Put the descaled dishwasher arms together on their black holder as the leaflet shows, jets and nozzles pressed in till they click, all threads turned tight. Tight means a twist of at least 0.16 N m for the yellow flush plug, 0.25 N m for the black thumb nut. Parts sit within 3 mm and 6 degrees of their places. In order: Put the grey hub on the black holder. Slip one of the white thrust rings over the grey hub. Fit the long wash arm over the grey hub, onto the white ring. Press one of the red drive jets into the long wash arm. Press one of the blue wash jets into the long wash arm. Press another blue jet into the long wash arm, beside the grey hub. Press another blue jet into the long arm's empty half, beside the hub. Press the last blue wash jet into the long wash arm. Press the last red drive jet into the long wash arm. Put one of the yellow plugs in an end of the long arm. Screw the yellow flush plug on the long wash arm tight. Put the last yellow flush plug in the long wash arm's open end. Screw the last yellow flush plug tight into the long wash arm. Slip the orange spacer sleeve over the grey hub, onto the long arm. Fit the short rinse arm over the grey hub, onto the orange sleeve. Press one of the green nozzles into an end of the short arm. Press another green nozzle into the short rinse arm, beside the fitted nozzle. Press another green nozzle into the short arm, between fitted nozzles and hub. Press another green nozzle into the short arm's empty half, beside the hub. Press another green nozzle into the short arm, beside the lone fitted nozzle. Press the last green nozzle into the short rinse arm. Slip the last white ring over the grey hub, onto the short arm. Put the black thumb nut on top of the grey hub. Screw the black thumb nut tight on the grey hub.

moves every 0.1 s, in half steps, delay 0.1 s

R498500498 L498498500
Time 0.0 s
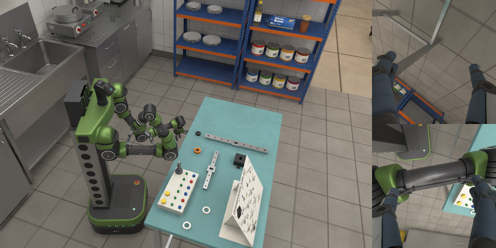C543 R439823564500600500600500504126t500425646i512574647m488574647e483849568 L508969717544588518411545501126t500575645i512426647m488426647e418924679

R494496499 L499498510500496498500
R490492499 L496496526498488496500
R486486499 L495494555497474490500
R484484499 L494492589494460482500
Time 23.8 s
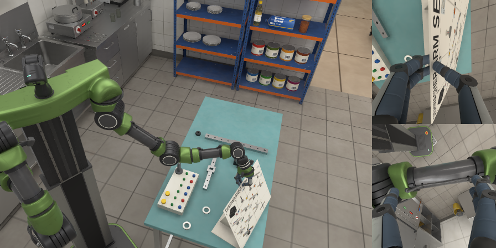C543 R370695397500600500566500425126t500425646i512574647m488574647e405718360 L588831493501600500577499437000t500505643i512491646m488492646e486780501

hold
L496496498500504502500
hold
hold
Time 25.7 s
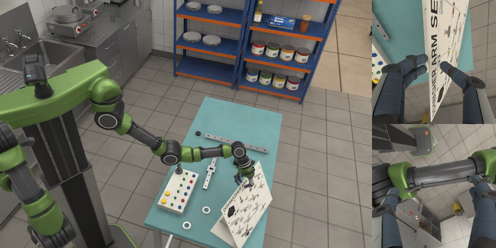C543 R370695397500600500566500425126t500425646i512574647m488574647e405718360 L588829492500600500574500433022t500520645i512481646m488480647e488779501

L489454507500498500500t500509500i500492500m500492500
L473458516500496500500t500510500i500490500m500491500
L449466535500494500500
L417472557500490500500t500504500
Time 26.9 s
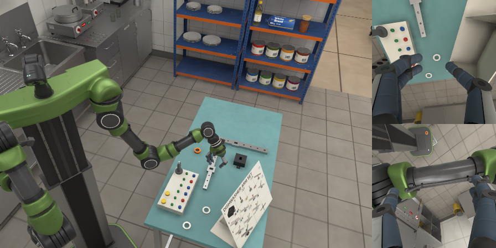C543 R370695397499600500566501425126t500425646i512574647m488574647e405718360 L549819520501600500585499447041t500530646i512471646m488471647e459798509

L368508594500484502500
L371524590500486502500
L379548585500486502500
L384572578500488502500
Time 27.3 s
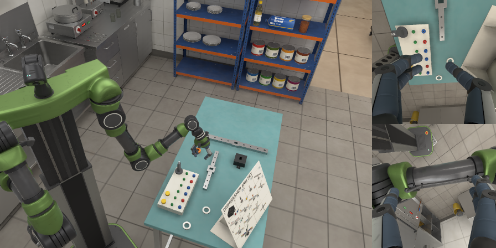C543 R370695397499600500566501425126t500425646i512574647m488574647e405718360 L528821535501600500589499454041t500530646i512471646m488471647e444803510

L392588576500488502500
L394596571500488502500
L400600571500488500500
L403600565500488500500
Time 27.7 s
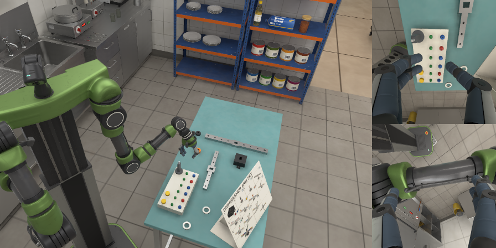C543 R370695397500600500566501425126t500425646i512574647m488574647e405718360 L511835548500600500592500460041t500530646i512471646m488471647e431806506

L420590553502490500500
L443572537
L468550521
hold
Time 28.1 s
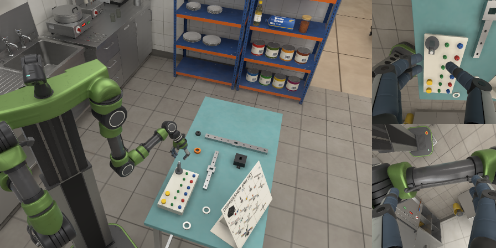C543 R370695397500600500566500425126t500425646i512574647m488574647e405718360 L500849556500600500594499465041t500530646i512471646m488471647e423807502

hold
L496502502500498500500
hold
hold
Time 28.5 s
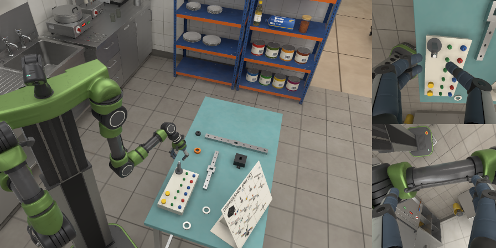C543 R370695397500600500566501425126t500425646i512574647m488574647e405718360 L499852556500600500594500465041t500530646i512471646m488471647e423807501

L498514502
L500534502500498500500
L500562502
L500582502500498500500
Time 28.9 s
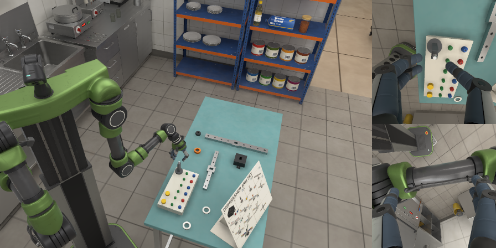C543 R370695397500600500566500425126t500425646i512574647m488574647e405718360 L499855557500600500594500466041t500530646i512471646m488471647e423807501

L498594502
L498594500
L496580500
L496560500t500496500i500504500m500505500
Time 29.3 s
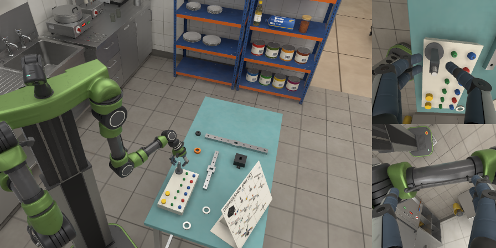C543 R370695397500600500566501425126t500425646i512574647m488574647e405718360 L499869557500600500594500467041t500530646i512471646m488471647e423807501

L498536500t500495500i500505500m500506500
L498516500t500495500
Lt500495500i500505500m500506500
Lt500495500i500504500m500506500
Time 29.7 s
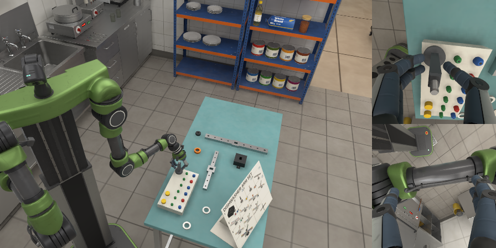C543 R370695397500600500566500425126t500425646i512574647m488574647e405718360 L499876557500600500594500467031t500525646i512476646m488477647e423807502

Lt500495500i500504500m500506500
Lt500495500i500504500m500506500
Lt500495500i500504500m500506500
Lt500495500i500504500m500506500
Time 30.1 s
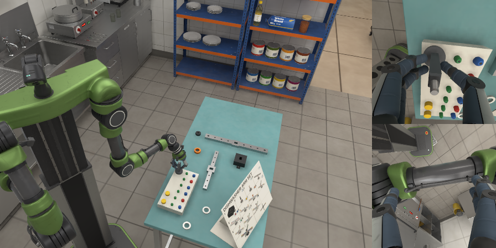C543 R370695397500600500566501425126t500425646i512574647m488574647e405718360 L499876557500600500594500467019t500519646i512481646m488484647e423807502

Lt500495500i500504500m500506500
Lt500499500i500504500m500501499
Li500504500
Lt500500499i500505500
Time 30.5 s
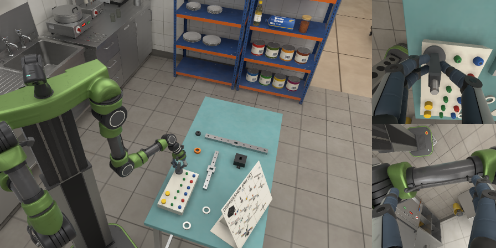C543 R370695397500600500566500425126t500425646i512574647m488574647e405718360 L499876557500600500594500467014t500516646i512485646m488486647e423807502

Lt500495498i500502499m500505498
Lt500486495i500507497m500511497
Lt500479491i500512494m500516494
L498496500t500478490i500515494m500518493
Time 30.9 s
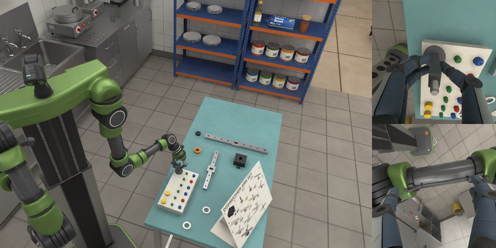C543 R370695397500600500566500425126t500425646i512574647m488574647e405718360 L499876557500600500594500467011t500515645i512486646m488487647e423807502

L498482500t500480490i500515493
L498468500m500518492
L498454502
L498446502
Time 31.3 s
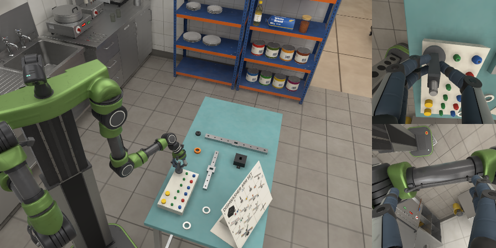C543 R370695397500600500566501425126t500425646i512574647m488574647e405718360 L499873557500600500594500467010t500514645i512486646m488487647e423807501

L498440500
L502436500
L524434494500496500500
L551434486500492500500
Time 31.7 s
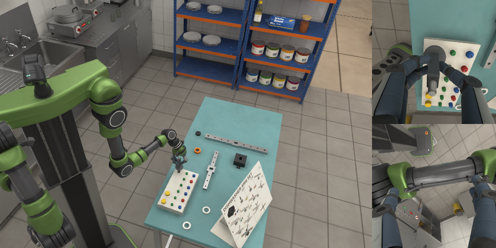C543 R370695397500600500566500425126t500425646i512574647m488574647e405718360 L499864557500600500594500467010t500514645i512486646m488487647e422807501

L588450476500488500500
L620470467500484500500
L639488462498482500500
L649494459498480498500
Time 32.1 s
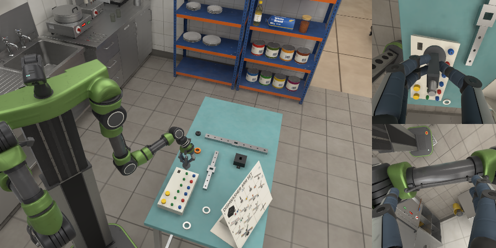C543 R370695397500600500566500425126t500425646i512574647m488574647e405718360 L514857553499600500596501473010t500514645i512486646m488487647e427807504

L651496457500480498500
L651496457500480498500
L649496457500480498500
L643496457500482498500
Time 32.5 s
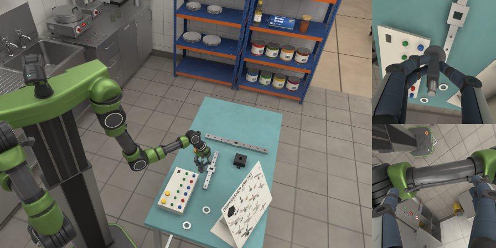C543 R370695397500600500566501425126t500425646i512574647m488574647e405718360 L538857546499600500599501484010t500514645i512486646m488487647e442804510

L619496466500484498500
L590496472502488498500
L553496485
L523496492
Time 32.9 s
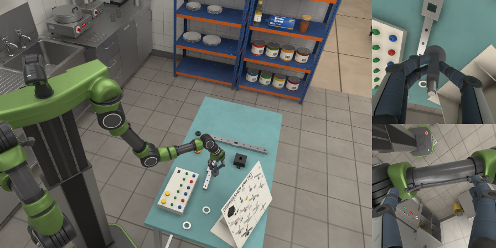C543 R370695397500600500566501425126t500425646i512574647m488574647e405718360 L557857541499600500600501492010t500514645i512486646m488487647e457798513

L506496497500498498500
hold
hold
hold
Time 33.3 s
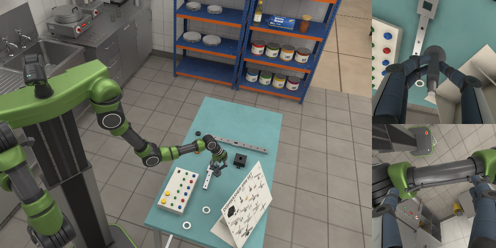C543 R370695397500600500566500425126t500425646i512574647m488574647e405718360 L559856540500600500600500494010t500514645i512486646m488487647e460797513

hold
hold
L498498502
hold
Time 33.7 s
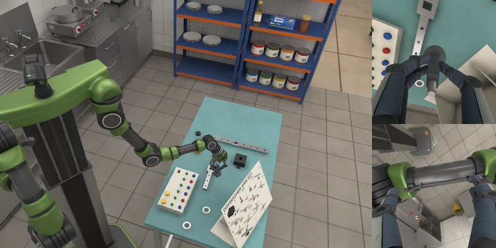C543 R370695397499600500566501425126t500425646i512574647m488574647e405718360 L560857540500600500600500494010t500514645i512486646m488487647e460797513

hold
L496496502t500482492i500516493
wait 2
B499502499
B495507497
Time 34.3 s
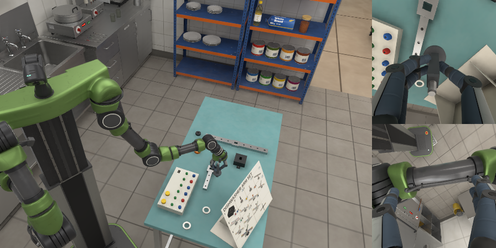C543 R370695397500600500566500425126t500425646i512574647m488574647e405718360 L559857540500600500600500494010t500514645i512486646m488487647e460797513

B489514494
B483522490
B478530486
B473538483
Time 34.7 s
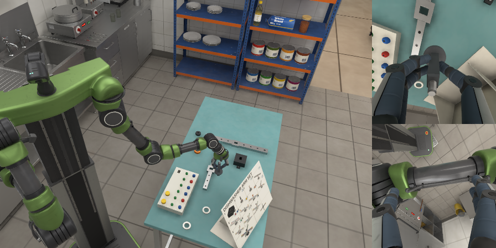C543 R369695403500600501564501424126t500425646i512574647m488574647e405718366 L562856543500600500600500492010t500514645i512486646m488487647e462797518

B469543481
B466548479
B463552477
B461556475
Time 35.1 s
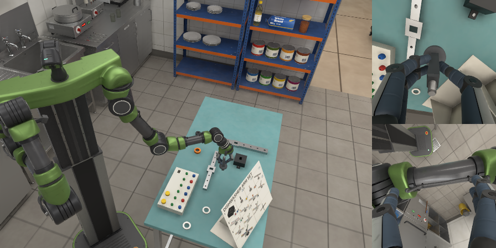C543 R371695427500600500560500420126t500425646i512574647m488574647e403718385 L571856556500600500599500486010t500514645i512486646m488487647e469797534

B459558474
B459559473
B459558474
B460557474
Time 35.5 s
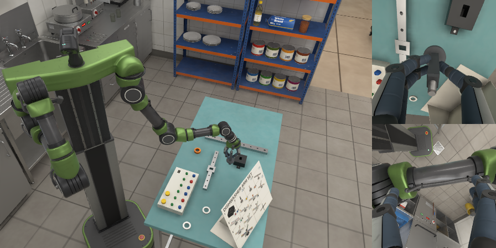C543 R375695456500600500554500416126t500425646i512574647m488574647e404718411 L584857568500600500598500478010t500514645i512486646m488487647e480797554

B461554476
B463551477
B467546479
B471541481
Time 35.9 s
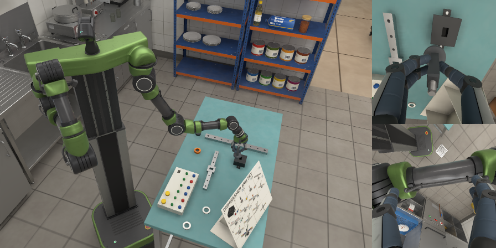C543 R380695482500600500548500412126t500425646i512574647m488574647e405718436 L597857580500600500596500471010t500514645i512486646m488487647e492797573

B475535484
B479528487
B485520491
B491512495
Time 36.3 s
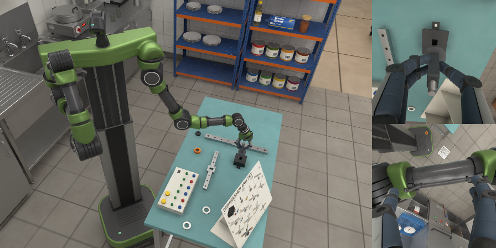C543 R384695498499600500544500410126t500425646i512574647m488574647e407718452 L605857586500600500594500467010t500514645i512486646m488487647e501797585

hold
hold
hold
hold
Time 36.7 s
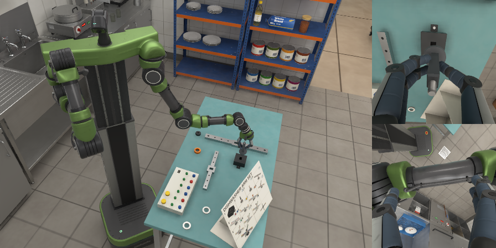C543 R384695500500600500543501410126t500425646i512574647m488574647e407718455 L606857587500600500594500467010t500514645i512486646m488487647e503797587

hold
hold
hold
hold
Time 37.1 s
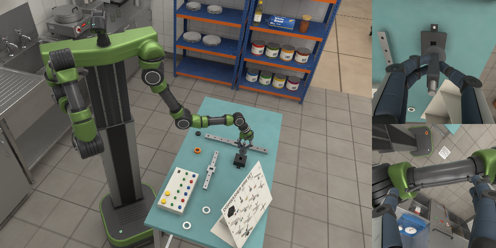C543 R385695500500600500543500410126t500425646i512574647m488574647e408718456 L606857587500600500594500467010t500514645i512486646m488487647e503797587

hold
hold
hold
hold
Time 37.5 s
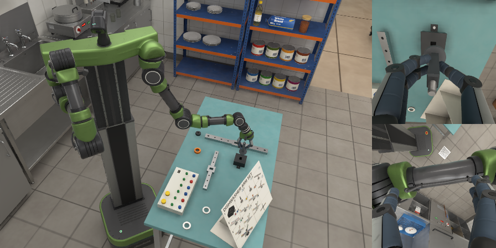C543 R384695500500600500543501410126t500425646i512574647m488574647e408718455 L606857587500600500594500467010t500514645i512486646m488487647e503797587

hold
hold
L496500502
L496504502500500502500i500517492m500519491
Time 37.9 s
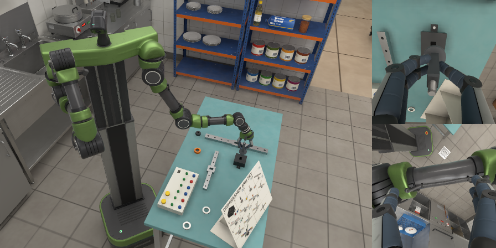C543 R385695500500600500543500410126t500425646i512574647m488574647e408718455 L606857587500600500594500467010t500514645i512486646m488487647e503797587

L494508503
L496510504
L496510504500502502500
L497510506498502502500
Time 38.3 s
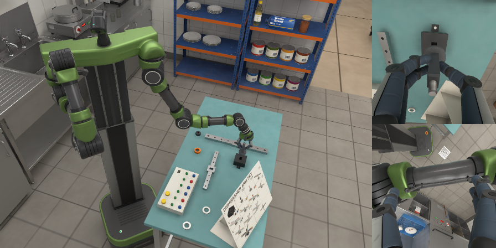C543 R384695500500600500543501410126t500425646i512574647m488574647e408718455 L606858587499600500594501467010t500514645i512487646m488487647e503797588

L497512506498502504500
L497512506
L496512504
L496512502500500502500
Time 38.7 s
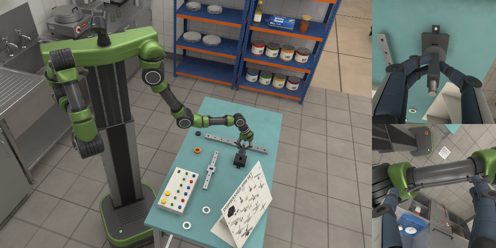C543 R385695500500600500543500410126t500425646i512574647m488574647e408718455 L606861588497600499594503466010t500514645i512487646m488487647e505796588

L496512500
L496512500
L496514500
L498512502
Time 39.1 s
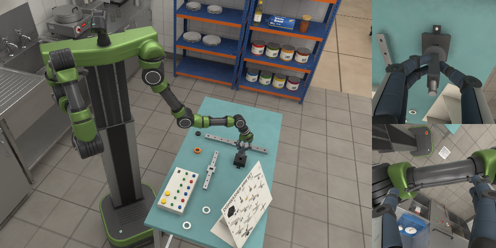C543 R385695500500600500543501410126t500425646i512574647m488574647e408718455 L605863588496600499594504466010t500514645i512487646m488487647e505796588

L498512502
L498512502
L496512500
L498512500
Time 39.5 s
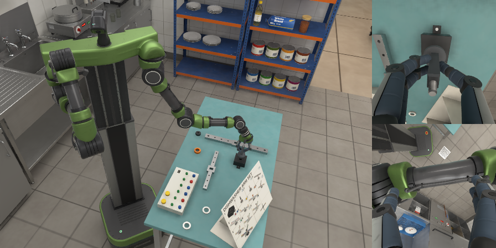C543 R385695500500600500543500410126t500425646i512574647m488574647e408718455 L605866588496600499594504466010t500514645i512487646m488487647e506796588

L496512500
L496512500
L498512500
L498512502
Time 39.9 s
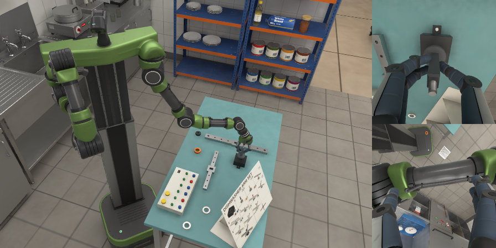C543 R385695500500600500543500410126t500425646i512574647m488574647e408718455 L605868588496600499594504466010t500514645i512487646m488487647e506796588

L498512500
L496512500
L496512500
L496514500
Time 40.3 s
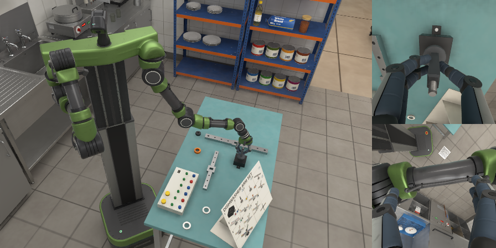C543 R385695500500600500543500410126t500425646i512574647m488574647e408718455 L606871588496600499594504466010t500514645i512487646m488487647e507795588

L496512502
L496512502
L496512502
L498512500
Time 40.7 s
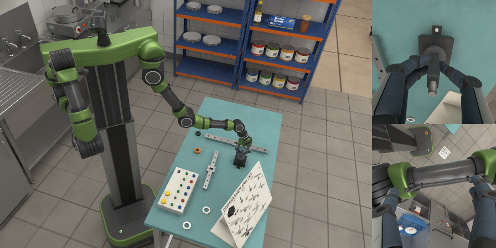C543 R385695500500600500543500410126t500425646i512574647m488574647e408718455 L605873588496600499594504466010t500514645i512487646m488487647e507795588

L498510500
hold
hold
Lt500483493
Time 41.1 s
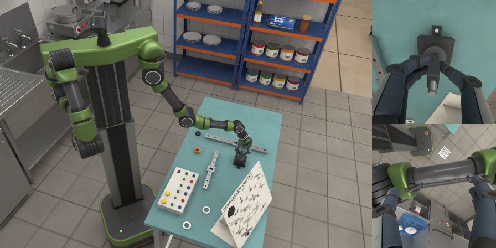C543 R385695500500600500543500410126t500425646i512574647m488574647e408718455 L606875588496600500594504466010t500514645i512487646m488487647e508794588

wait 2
Lt500488495i500512495m500513494
L498498500t500496499i500504499m500504499
Lt500501500i500499500m500499500
L498494500t500502500i500498500m500498500
L496484500t500503500i500497500m500497500
L496472500t500504500i500496500m500495500
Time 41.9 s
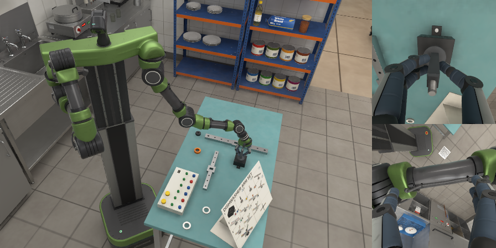C543 R385695500500600500543501410126t500425646i512574647m488574647e408718455 L606875588496600499594504466015t500517645i512484646m488485647e508794588

L496462500t500513500i500487500m500487500
L496462502i500489500m500488500
L496470502
Li500496500
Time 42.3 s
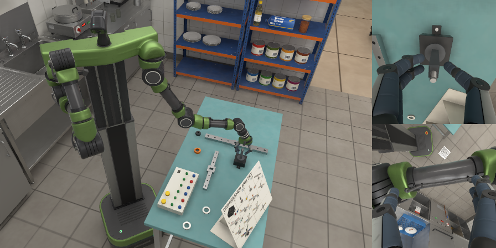C543 R385695500500600500543501410126t500425646i512574647m488574647e408718455 L605870588496600499594503466037t500528645i512474646m488473647e506795588

L498492500
hold
hold
hold
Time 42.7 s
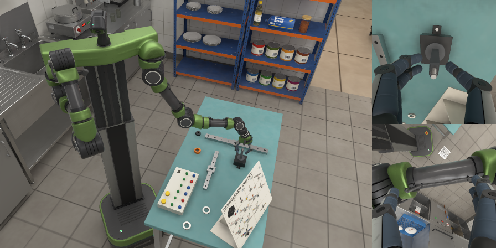C543 R385695500500600500543500410126t500425646i512574647m488574647e408718455 L605868588496600499594504466041t500530645i512471646m488471647e506796588

hold
hold
L496496500
hold
hold
L498498500
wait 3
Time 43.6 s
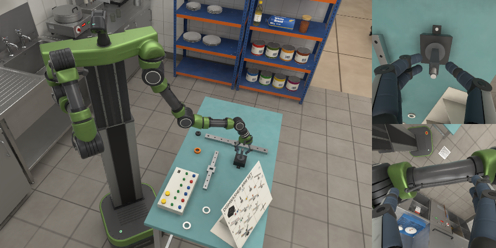C543 R385695500500600500543501410126t500425646i512574647m488574647e408718455 L605868588496600499594504466041t500530645i512471646m488471647e506796588

Lt500503501i500498501m500497500
Lt500513503i500487503m500487502
Lt500529503i500476503m500476502
Lt500537500i500463500m500463500
Lt500528498i500467497m500467497
Lt500518497m500479497
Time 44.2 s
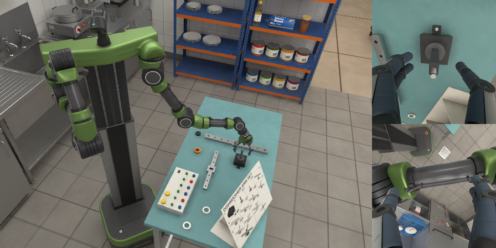C543 R385695500500600500543500410126t500425646i512574647m488574647e408718455 L605868588496600499594504466093t500557649i512447650m488447650e506796588

hold
hold
Lt500501499
L489498491500502500500t500492499i500509500m500508500
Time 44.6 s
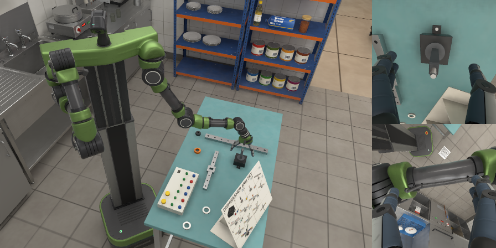C543 R385695500500600500543500410126t500425646i512574647m488574647e408718455 L605868588496600499594504466126t500575646i512426647m488426647e506796588

L478500474500508500500t500488500i500512500m500512500
L455502444500516500500t500489500i500511500m500511500
L432504412500524498500t500489500i500511500m500510500
L412508387498532498500t500489500i500511500m500511500
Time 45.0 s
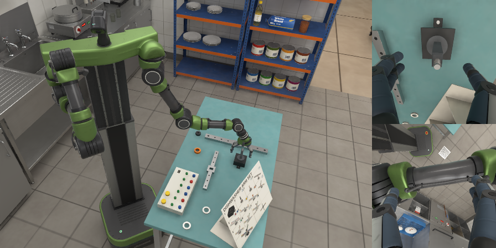C543 R385695500500600500543500410126t500425646i512574647m488574647e408718455 L602869583496600500592504461106t500562646i512439647m488439647e503797587

L401510372498536498500t500490500i500511500m500511500
L396510367498538498500t500489500i500511500m500510500
L396510367498538498500t500490497i500511495m500511497
L396510367498538500500t500489493i500511491m500511493
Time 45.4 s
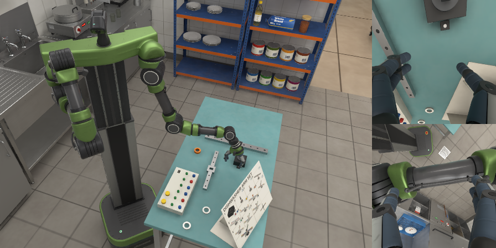C543 R384695500500600500543501410126t500425646i512574647m488574647e408718455 L587870562497600500583502444080t500549646i512453647m488451647e490803582

L396510367498538500500t500491491i500506494m500510490
L396510365498538500500i500505493m500505493
L396512365498538500500t500499500i500502499m500501500
L396510365498538500500t500493499i500507497m500504500
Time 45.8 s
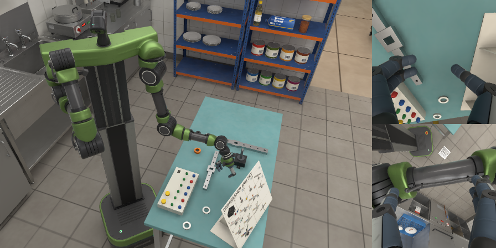C543 R385695500500600500543501410126t500425646i512574647m488574647e408718456 L570872541498600500569502428058t500538637i512463638m488463638e478805580

L398510364498538498500t500497499i500501500m500502499
L396510367498538498500t500492497i500505499m500506497
L398510366496538498500t500488496i500508499m500509497
L396510367498538500500t500489496i500508498
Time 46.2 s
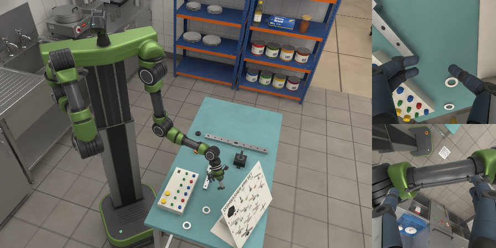C543 R384695500500600500543501410126t500425646i512574647m488574647e408718456 L554874519499600501552501415047t500532636i512468637m488468637e472806578

L396512365498536500500t500508499i500495499m500495499
L398510364498536500500t500512501m500492500
L398510364498538500500
L398510364498538500500
